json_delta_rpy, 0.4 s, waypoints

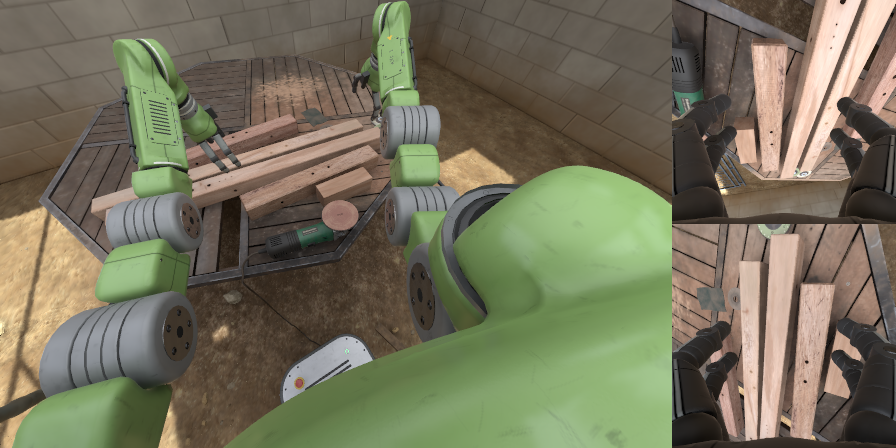R 717 -526 310, 37 -12 -92, -93 -6 -36, 104, tips 18 -60 147, 18 60 147, -18 60 147, -18 -60 147. L 721 -26 303, 17 -20 -96, 99 4 17, 104, tips 18 60 147, 18 -60 147, -18 -60 147, -18 60 147. Camera 95 -39 744, 47 -27 -84, -50 -87 0

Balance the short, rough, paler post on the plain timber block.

{"right": {"position": {"x": 0.3, "y": 0.8, "z": -100.6}, "grip": 0.83, "thumb": {"thumb_x": 0.0, "thumb_y": -0.1, "thumb_z": 0.0}, "index": {"index_x": 0.0, "index_y": -0.2, "index_z": 0.2}, "middle": {"middle_x": 0.0, "middle_y": -0.1, "middle_z": 0.2}, "ring": {"ring_x": 0.0, "ring_y": 0.1, "ring_z": 0.2}}, "left": {"position": {"x": 0.3, "y": -0.5, "z": -100.4}, "thumb": {"thumb_x": 0.0, "thumb_y": 0.2, "thumb_z": 0.0}, "index": {"index_x": 0.0, "index_y": -0.4, "index_z": -0.1}, "middle": {"middle_x": 0.0, "middle_y": -0.4, "middle_z": -0.1}, "ring": {"ring_x": 0.0, "ring_y": 0.3, "ring_z": -0.1}}}
